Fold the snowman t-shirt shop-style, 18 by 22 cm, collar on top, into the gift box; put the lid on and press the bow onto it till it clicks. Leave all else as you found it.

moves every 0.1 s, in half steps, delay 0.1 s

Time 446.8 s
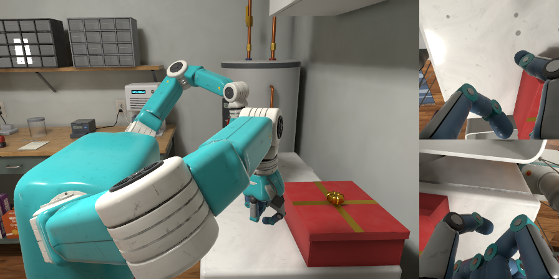C518 R524591377509599509423501564000t500497614i510500560m500503565r490500560e484544309 L526591487509599491570500571074t500545623i483500579m500457623r407500612e469526541

Ri504500464r495500460 Lt500504501i505500514m500496501r501500501
Ri501500463r494500462 Lt500513502i528500539m500486502r508500506
Ri502500462r496500461 Lt500522501i560500546m500477501r515500509
Ri504500464r496500460 Lt500520499i580500530m500476499r518500510
Ri502500463r494500462 Lt500515498i564500509m500483498
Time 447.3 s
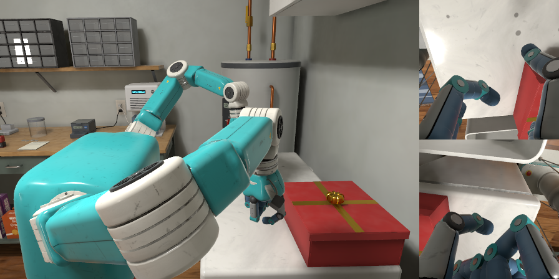C518 R524591377509599509423501564000t500497614i510500560m500503565r490500560e484544309 L526591487509599491570500571109t500562625i518500623m500440625r418500619e469526541

Ri502500462r497500461 Li540500495
Ri504500464r496500460 Li518500495
Ri502500463r494500462
Rt500500502i500500465m500501453r498500463
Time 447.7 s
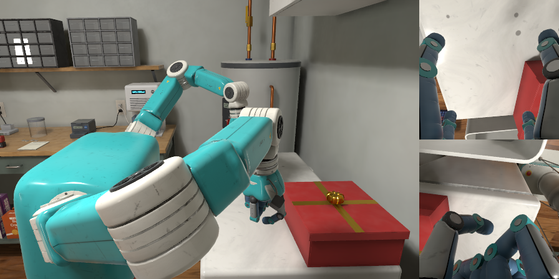C518 R524591377509599509423501564000t500497614i510500560m500503565r490500560e484544309 L526591487509599491570500571126t500573623i571500624m500427623r427500623e469526541

Rt500492506i491500474m500492462r508500471
Rt500470513i473500501m500474489r528500498
Rt500449511i485500545m500484532r519500541
Rt500442502i529500570m500527559r478500569
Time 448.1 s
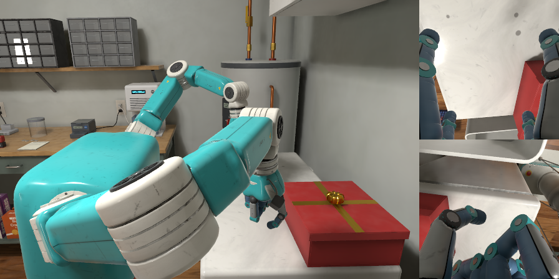C518 R524591377509599509423501564018t500468627i508500565m500500572r492500565e484544309 L526591487509599491570500571126t500573623i573500623m500427623r427500623e469526541

Rt500459496i564500559m500566552r434500558
Ri566500536m500576526r430500538
Ri551500499m500553499
Ri520500494r479500494
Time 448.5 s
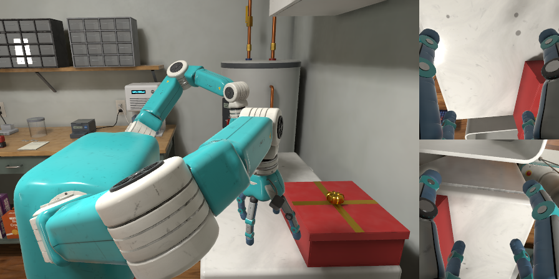C518 R524591377509599509423501564120t500428624i569500626m500562625r431500626e484544309 L526591487509599491570500571126t500573623i573500623m500427623r427500623e469526541

Ri506500497r494500497
Rm500504499
Ri500500499r500500501
Ri502500499
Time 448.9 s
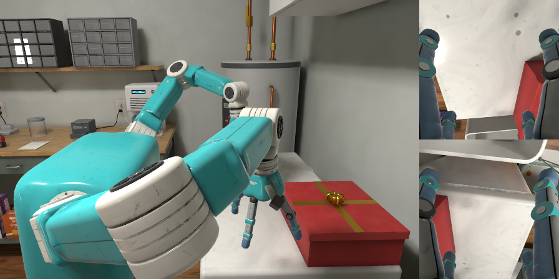C518 R524591377509599509423501564126t500427623i571500625m500573622r425500623e484544309 L526591487509599491570500571126t500573623i573500623m500427623r427500623e469526541

Ri503500499m500500501
hold
Ri502500499r501500500
hold
hold
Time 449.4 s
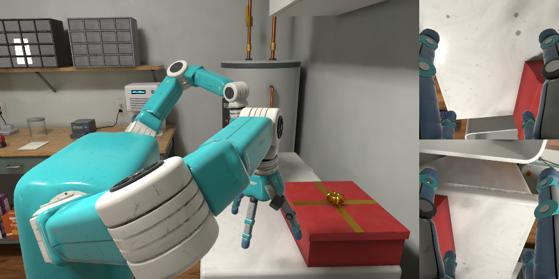C518 R524591377509599509423501564126t500427623i573500624m500573623r427500624e484544309 L526591487509599491570500571126t500573623i573500623m500427623r427500623e469526541

Ri499500499r501500500
hold
Ri500500499
hold
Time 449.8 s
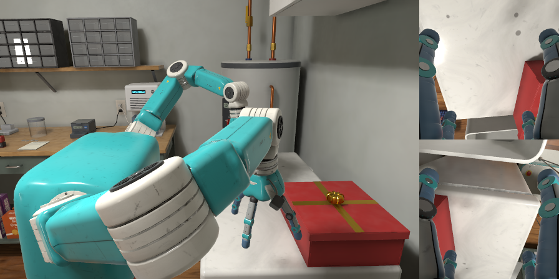C518 R524591377509599509423501564126t500427623i571500624m500573623r428500624e484544309 L526591487509599491570500571126t500573623i573500623m500427623r427500623e469526541

done
